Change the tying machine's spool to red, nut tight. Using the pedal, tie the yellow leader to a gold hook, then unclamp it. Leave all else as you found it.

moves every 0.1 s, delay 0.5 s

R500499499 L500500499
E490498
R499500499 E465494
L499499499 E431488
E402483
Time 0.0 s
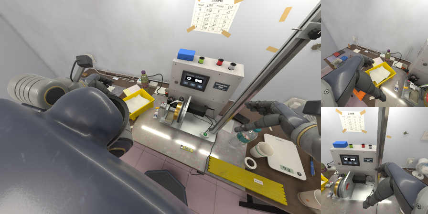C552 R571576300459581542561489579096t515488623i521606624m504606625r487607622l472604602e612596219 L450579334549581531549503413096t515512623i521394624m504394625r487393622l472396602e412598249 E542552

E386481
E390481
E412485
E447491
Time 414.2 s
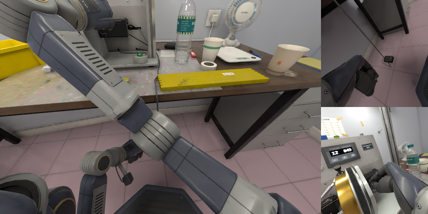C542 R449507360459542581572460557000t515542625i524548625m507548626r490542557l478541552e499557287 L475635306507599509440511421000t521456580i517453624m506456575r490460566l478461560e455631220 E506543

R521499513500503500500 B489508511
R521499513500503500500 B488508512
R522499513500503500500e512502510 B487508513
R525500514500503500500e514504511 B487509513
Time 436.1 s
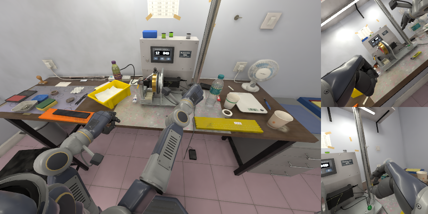C542 R535575367499541591578443527019t516529624i524563626m507564626r490541564l478540558e482578243 L451595329523574563475567430000t521456580i518452625m506456575r490460566l478461560e454636240 E506543

R492501513500487489500
R492500513499487489500e506496522
R492500514499487490500e507496523
R492500514500487490500e510500525
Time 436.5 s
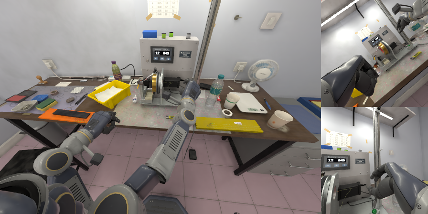C542 R531576373488543589560431542021t516528624i524564626m507565625r490541566l479539559e482573250 L451595329523574563475567430000t521456580i518452625m506456575r490460566l478461560e454636240 E506543

R492500514500486489500e511502525
R492500514500487489500e512504524
R491502515500487489500e513507523
R490504518500487489500e515507524
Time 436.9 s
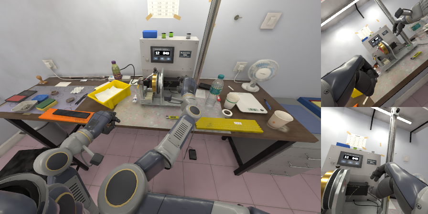C542 R526576380478547585538423552020t515529624i524564626m507565625r490540566l479539560e484571260 L451595329523574563475567430000t521456580i518452625m506456575r490460566l478461560e454636240 E506543

R489508522499488490500e517506525
R488511523500491493500e516507521
R490511519500496497500
R493510514
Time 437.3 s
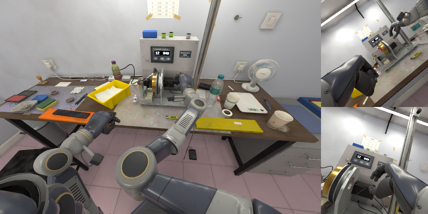C542 R521577387470552580513419557020t515529624i524564626m507565625r490540566l479539560e488572270 L451595329523574563475567430000t521456580i518452625m506456575r490460566l478461560e454636240 E506543

R496508510
R497504506
R500501502
hold
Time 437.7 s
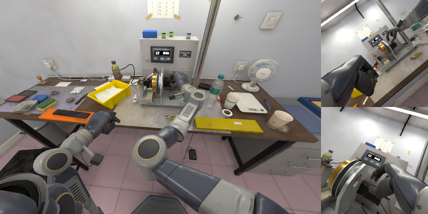C542 R516581396465557574493419558020t515529624i524564626m507565625r490540566l479539560e495575280 L451595329523574563475567430000t521456580i518452625m506456575r490460566l478461560e454636240 E506543

R501499499
hold
R500500500
R499502504
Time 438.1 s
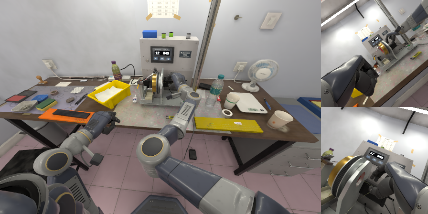C542 R513585400465557574493419559020t515529624i524564626m507565625r490540566l479539560e497577282 L451596329523574563475567430000t521456580i518452625m506456575r490460566l478461560e454636240 E506543

R498505507
R498506507501499500500
R498505507
R498504507
R498504506
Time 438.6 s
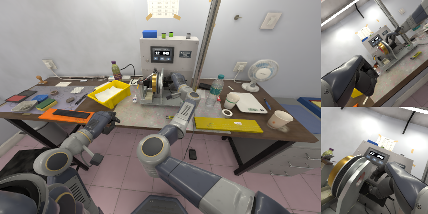C542 R513585401465557574493419559020t515529624i524564626m507565625r490540566l479539560e498577283 L451595329523574563475567430000t521456580i518452625m506456575r490460566l478461560e454636240 E506543

hold
hold
hold
Rt500504500i499493499m500495500
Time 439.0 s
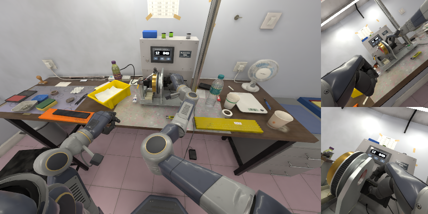C542 R512587405464556574493419558020t515529624i524564626m507565625r490540566l479539560e500579285 L451596329523574563475567430000t521456580i518452625m506456575r490460566l478461560e454636240 E506543

hold
Rt500504500i500494500m500495500
Rt500504500i500496500m500495500
Rt500504500i500495500m500495500
Rt500504500i500494500m500495500
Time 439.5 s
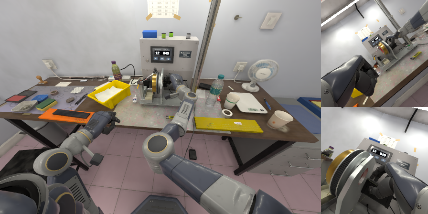C542 R512588406464556574493419558020t515529624i524564626m507564625r490540566l479539560e501579286 L451595329523574563475567430000t521456580i518452625m506456575r490460566l478461560e454636240 E506543

Rt500504500m500495500
Rt500504500m500495500
Rt500504500
Rt500504500i500496499m500495500
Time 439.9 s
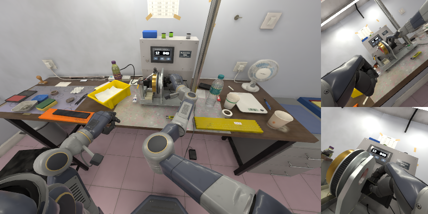C542 R512588406464556574493419558006t515535624i524555625m507557625r490540566l479539560e501579285 L451596329523574563475567430000t521456580i518452625m506456575r490460566l478461560e454636240 E506543

Rt500505500
Rt500506500
Rt500507499
Rt500505498i499497499m499496498
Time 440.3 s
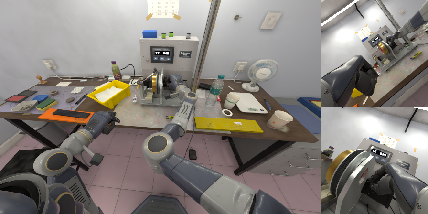C542 R512588406464556574493419558000t515539624i524551626m507551625r490540566l479539560e501579285 L451596329523574563475567430000t521456580i518452625m506456575r490460566l478461560e454636240 E506543

Rt501510496i498494498m499494497r500500498l500501498
Rt501514495i497493497m499492496r500500497l501500497
Rl501500497
Rt501513496r500500497l501500497
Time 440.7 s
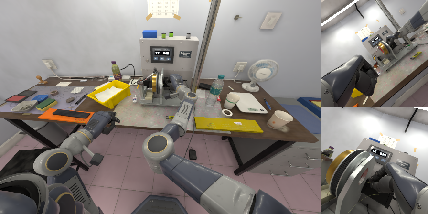C542 R512588406464556574493419558000t515541626i525549625m507549626r490540566l479539560e501579285 L451596329523574563475567430000t521456580i518452625m506456575r490460566l478461560e454636240 E506543

Rr500500497
Rl500500498
Rr500500497l500500498
Rl500500498
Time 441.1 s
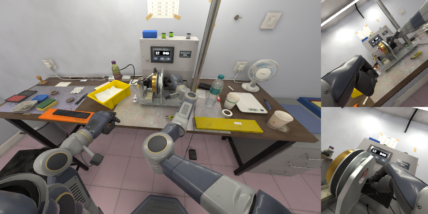C542 R512588406464556574493419558000t515543625i524548625m507548626r490540563l479539557e501579285 L451596329523574563475567430000t521456580i518452625m506456575r490460566l478461560e454636240 E506543

Rr500501497l500501498
hold
Rl500501499
Rr499501499l500501499
